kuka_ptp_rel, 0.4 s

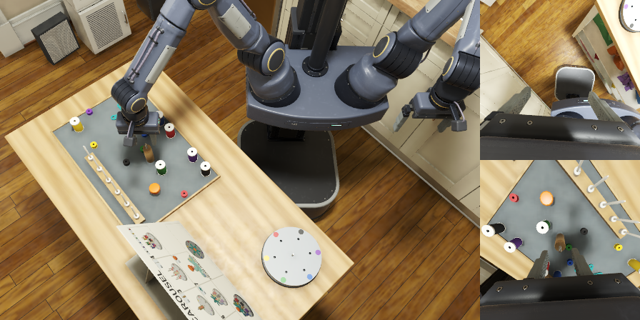R joints 44 15 -11 102 -11 48 -49, 279 -541 131, 0 0 -100, 1 -100 0, 44. L joints -15 -4 2 114 -20 76 23, 318 205 295, 0 0 -100, 0 -100 0, 110. Torso joints 505. Base. Camera 874 -314 1185, -45 5 -89, 1 100 5

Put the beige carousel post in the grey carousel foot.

R: PTP_REL {A1 2.02, A2 7.38, A3 -0.18, A4 1.23, A5 0.95, A6 -8.85, A7 -1.07}
L: PTP_REL {A1 0.02, A2 -0.03, A3 -0.03, A4 0.06, A5 0.00, A6 -0.06, A7 -0.04}
